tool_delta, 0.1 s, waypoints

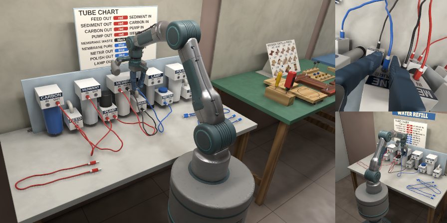R -148 585 1300, -2 100 3, -81 0 -58, 22. Base. Camera 796, 3 49 87, 100 -6 0

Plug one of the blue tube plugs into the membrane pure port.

R506499508500498501500 B500499500
